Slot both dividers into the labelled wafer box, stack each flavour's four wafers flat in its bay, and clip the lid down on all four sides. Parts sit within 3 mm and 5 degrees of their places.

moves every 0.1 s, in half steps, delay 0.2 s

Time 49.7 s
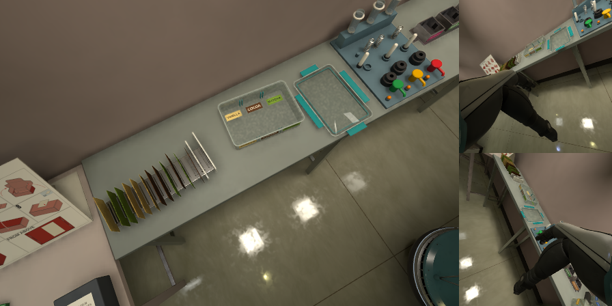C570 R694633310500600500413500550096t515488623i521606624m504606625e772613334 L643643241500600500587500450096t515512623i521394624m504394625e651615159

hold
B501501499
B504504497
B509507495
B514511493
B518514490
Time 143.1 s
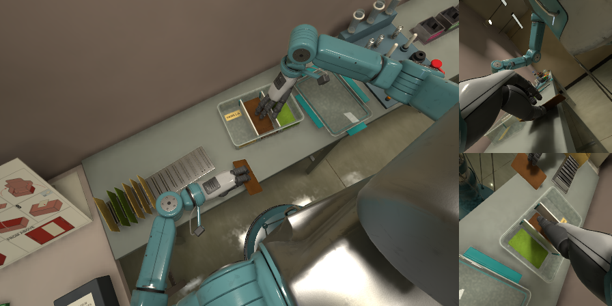C570 R535681358542589517417545467029t556604574i527644597m505653602e601638340 L498685294558576529436564458015t515468625i521438626m504438625e448646205

R500508500
R500506500
hold
Rm500499502
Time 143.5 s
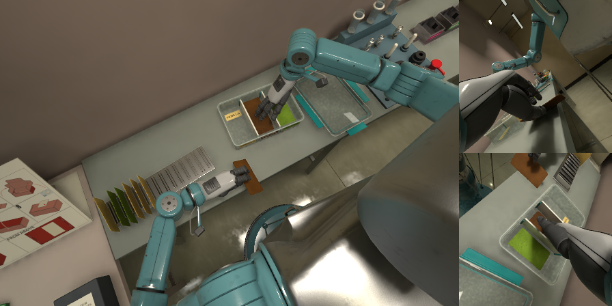C570 R535683358542589517417546467029t556604574i527644597m505653602e601638340 L498685294558576529436564458015t515468625i521438626m504438625e448646205

hold
hold
R500502500m499500500
hold
R500502500498500499500
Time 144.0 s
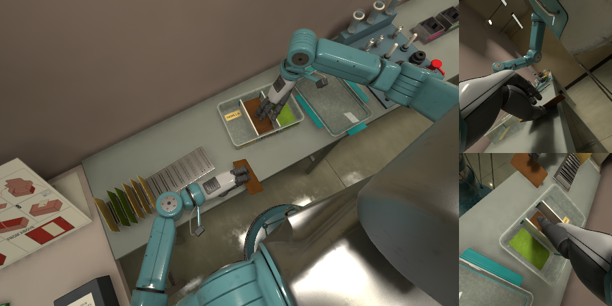C570 R535683358542589517417545467029t556604574i527644597m505653603e601638340 L498685294558576529436564458015t515468625i521438626m504438625e448646205

hold
hold
R501502496
R503502492m500501500
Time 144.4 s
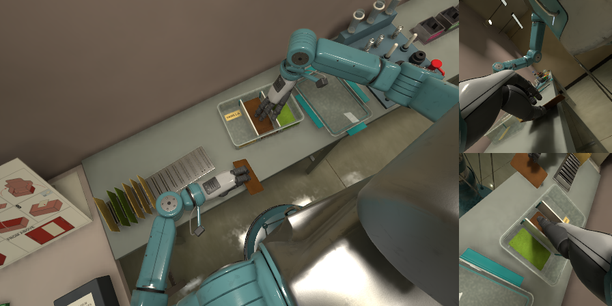C570 R535683358542589516417545466030t556604574i527644597m504653602e601638340 L498685294558576529436564458015t515468625i521438626m504438625e448646205

R503500492
R502500491
R503502490m502499500
R503502490m502499501
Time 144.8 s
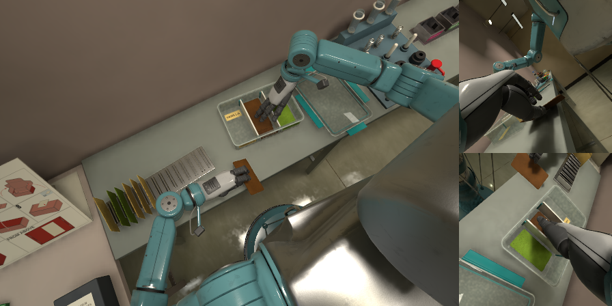C570 R536683356542589516417545467030t556604574i527644597m503654601e602639340 L498685294558576529436564458015t515468625i521438626m504438625e448646205

R502500491m502499500
R503500492
hold
R501500498m501499502
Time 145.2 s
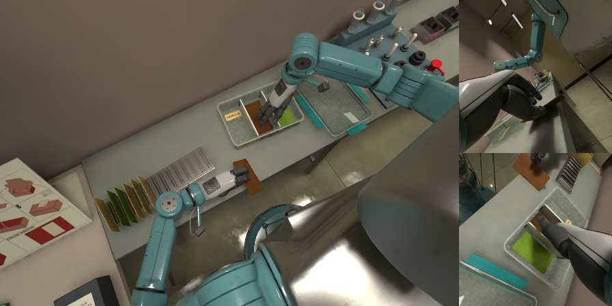C570 R536684354542589516417545467030t556604574i527644597m505653601e602640339 L498685294558576529436564458015t515468625i521438626m504438625e448646205

R500494500
R500484500m500499502
R500474500
R499466502m499500499
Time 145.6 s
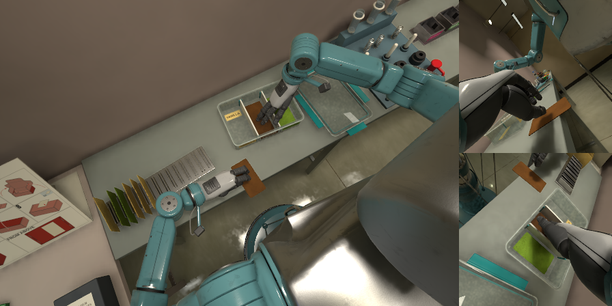C570 R537682354542589516417545467029t556604574i527644597m505653603e602639339 L498685294558576529436564458015t515468625i521438626m504438625e448646205

R499454502
R499448502
R500456500
R500470500m500501500
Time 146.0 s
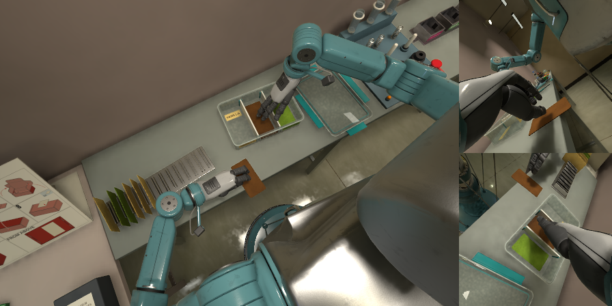C570 R536673354542589517417545467029t556604574i527644597m505653602e601636342 L498685294558576529436564458015t515468625i521438626m504438625e448646205

hold
R500496500
hold
hold
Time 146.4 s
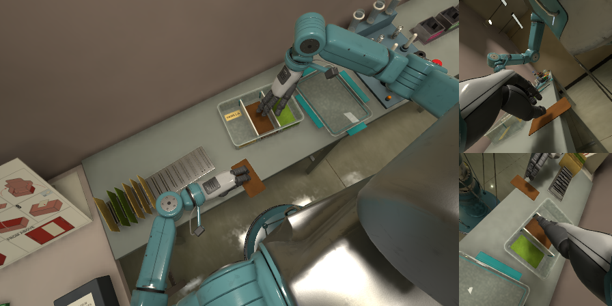C570 R536669354542589516417545467030t556604574i527644597m505654602e601635343 L498685294558576529436564458015t515468625i521438626m504438625e448646205

R494502501500500503500
R485504503499500507500
R472506504498500516500
R461510505497498523500
R451512508498498529500
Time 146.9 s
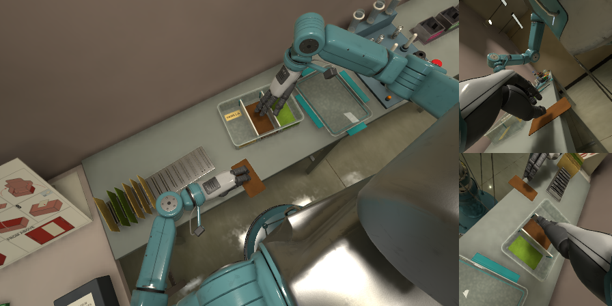C570 R533670355537592516415540466030t556604574i527644597m505654602e600635342 L498685294558576529436564458015t515468625i521438626m504438625e448646205

R445514508498498532500
R443516509497498533500
R443516509497498533500
R448516508498498529500
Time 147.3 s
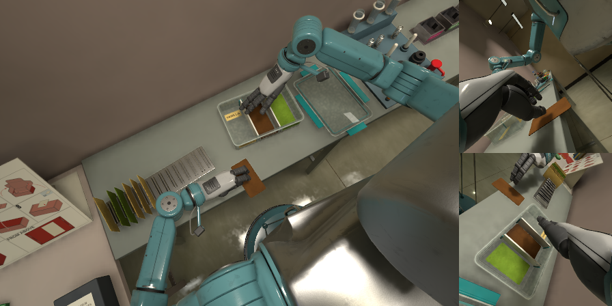C570 R521673356516598514409520464030t556604574i527644597m505654602e599639339 L498685294558576529436564458015t515468625i521438626m504438625e448646205

R457512507499498524500
R469508504498498519500
R480506502500500513500
R492504501501500506500
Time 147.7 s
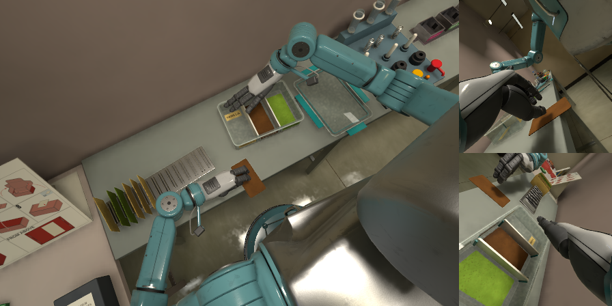C570 R511675357498599512407502463030t556604574i527644597m505654602e597642337 L498685294558576529436564458015t515468625i521438626m504438625e448646205

hold
hold
Rt503498501i499498502m500499501
R500500500t517483510i496490510m499478516
Rt522455529i492479519m499430522
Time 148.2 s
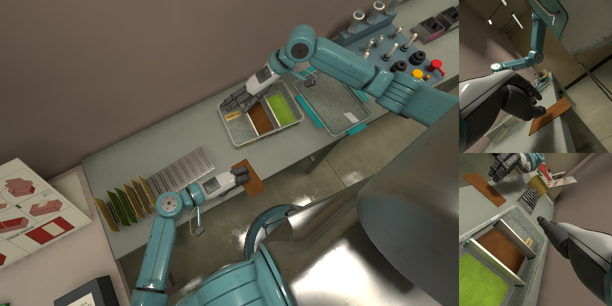C570 R510676358495599513407500463030t556604574i527643597m505653602e597643336 L498685294558576529436564458015t515468625i521438626m504438625e448646205

Rt503426543i491470522m501400490
Rt461409541i492472517m502418459
Rt440423524i496481510m504459452
Rt452455507m502490473
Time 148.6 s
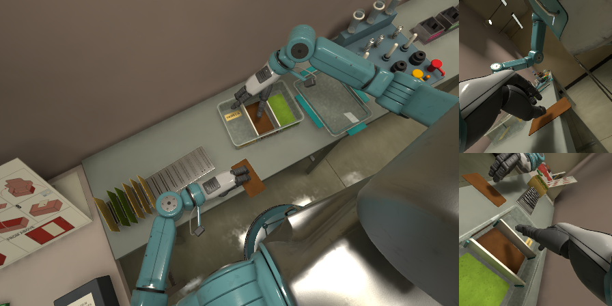C570 R510676358495599513407500463034t565535618i517615620m504553602e597642336 L498685294558576529436564458015t515468625i521438626m504438625e448646205

Rt476479497
Rt491492497
Rt501499500i500504499
Rt532523501i502515494m499502516
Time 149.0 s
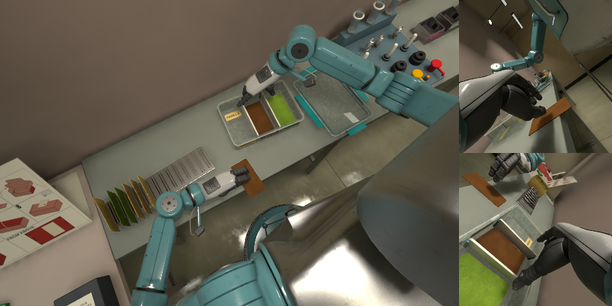C570 R510676358495599513407500463069t517490624i516604624m506544575e597642336 L498685294558576529436564458015t515468625i521438626m504438625e448646205

Rt557554488i506524487m498527544
Rt553581468i509529481m497578545
Rt515589453i509524480m499599516
Rt487566462i506514487m500584483
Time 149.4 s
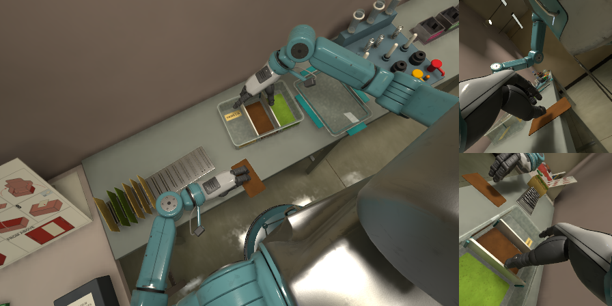C570 R510676358495599513407500463048t573536614i521627612m504569620e597642336 L498685294558576529436564458015t515468625i521438626m504438625e448646205

hold
Rt486514492i501504496
Rt491506498m500503496
R503498500m500503496
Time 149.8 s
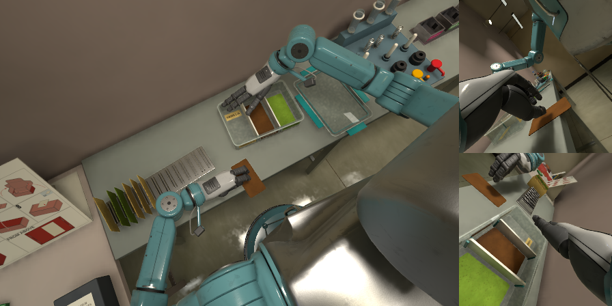C570 R510676358495599513407500463031t561601575i527642599m504653604e597642336 L498685294558576529436564458015t515468625i521438626m504438625e448646205

R510496500501500496500m500502497
R523492500501502486500m500502497
R536486500502502478500
R547482501504502472500
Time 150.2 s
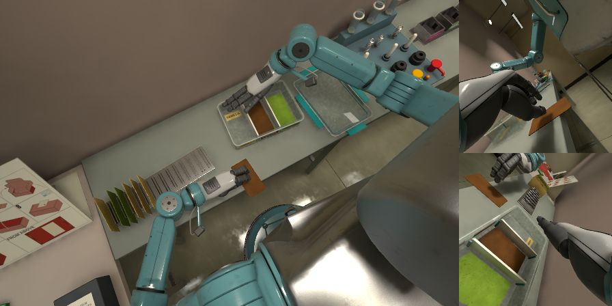C570 R512675358500599513407505463029t556604575i527644597m504652604e597642337 L498685294558576529436564458015t515468625i521438626m504438625e448646205

R556480500503502467500
R558478500503502464500
R560478501503502464500
R556488500503502467500
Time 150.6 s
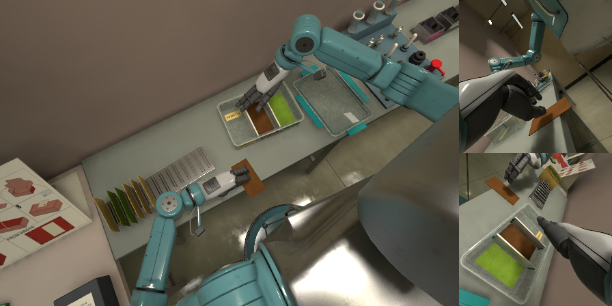C570 R524671358522596515410526465029t556604575i527644597m504651605e599637341 L498685294558576529436564458015t515468625i521438626m504438625e448646205

R547506498502502474500
R531528499502502481500
R514546501
R503550500500500497500
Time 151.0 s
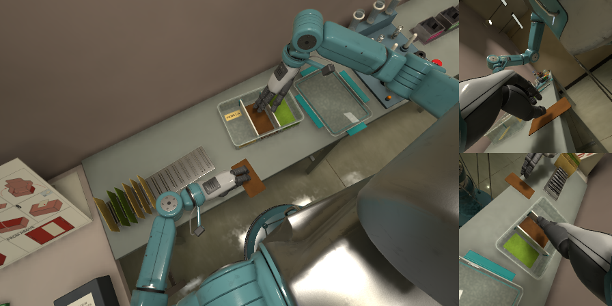C570 R535672358541590517417544467029t556604575i527644597m504651605e600635342 L498685294558576529436564458015t515468625i521438626m504438625e448646205

R500540500
R498524499
hold
R500502500
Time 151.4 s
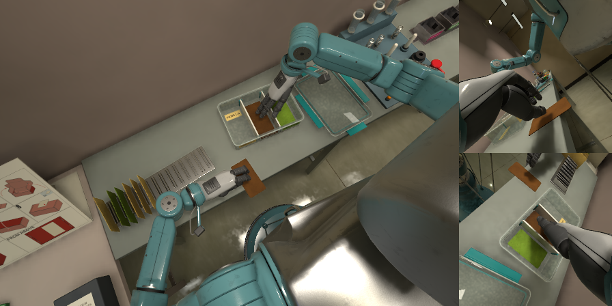C570 R535680358542589517417545467029t556604575i527644597m504651605e601637341 L498685294558576529436564458015t515468625i521438626m504438625e448646205

hold
hold
R500506500
R500514503500498500500
R500514503
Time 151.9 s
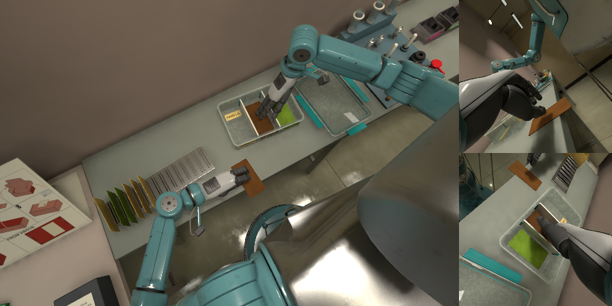C570 R535681358542589517417545467029t556604575i527644597m504651605e601638340 L498685294558576529436564458015t515468625i521438626m504438625e448646205

R500510500
R500508500
R500506500
R500504500m500503497
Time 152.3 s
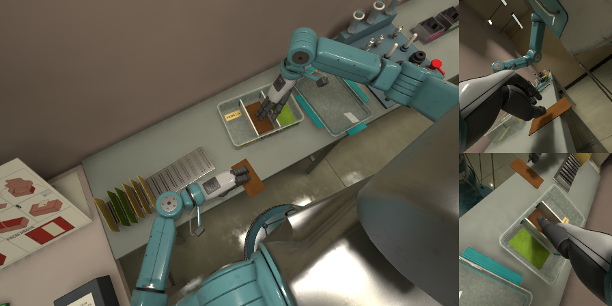C570 R535683358542589517417545466029t556604575i527644597m504651605e601638340 L498685294558576529436564458015t515468625i521438626m504438625e448646205

Rm500503496
hold
Rm501502496
hold
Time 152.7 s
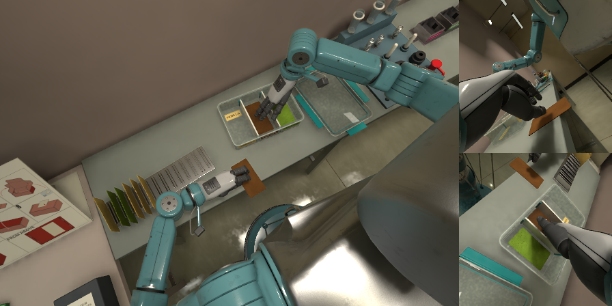C570 R535683358541589517417545466030t556604575i527644597m504653602e601638340 L498685294558576529436564458015t515468625i521438626m504438625e448646205

R498500499m501501498
R497500498m500500501
R495500496m500499502
R495500496
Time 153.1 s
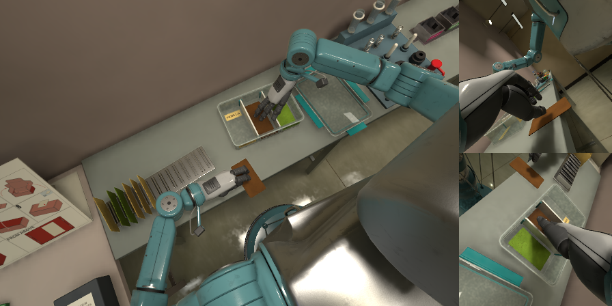C570 R535684358542589517417545466031t556604575i527644597m505655600e601638340 L498685294558576529436564458015t515468625i521438626m504438625e448646205

R496500495
R501500493m499499501
R502500491
R503500492
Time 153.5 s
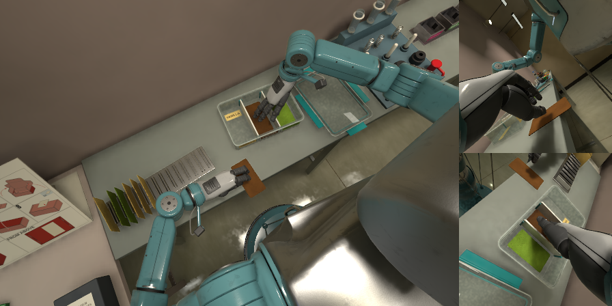C570 R534683357541589517417545466030t556604575i527644597m504654601e600639340 L498685294558576529436564458015t515468625i521438626m504438625e448646205

R504502495
hold
Rm501499501
R500500500m501499501
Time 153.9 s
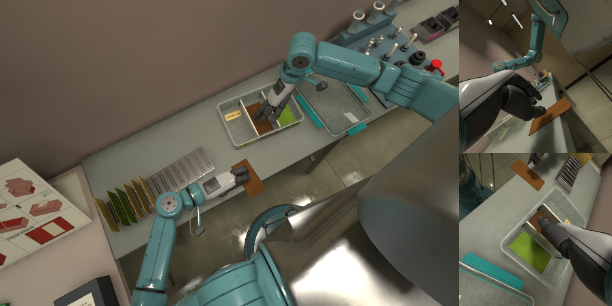C570 R535684355541589517417545466030t556604575i527644597m504653602e601639339 L498685294558576529436564458015t515468625i521438626m504438625e448646205

hold
R501500496500500497500
R502502494m501499501
R502502494501500498500
R504502495m502499502
R504502495
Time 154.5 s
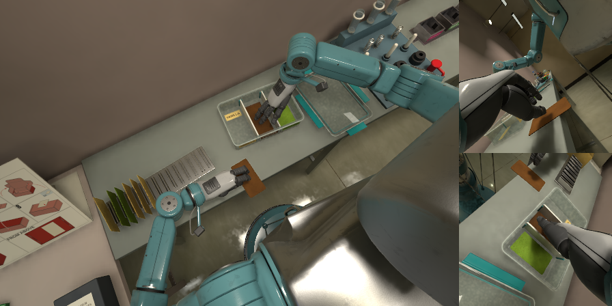C570 R535684355542589517417545466030t556604575i527644597m504653602e601639339 L498685294558576529436564458015t515468625i521438626m504438625e448646205

Rm502499502
Rm501499501
R500502500
Rm502499502
R500502503m502499501
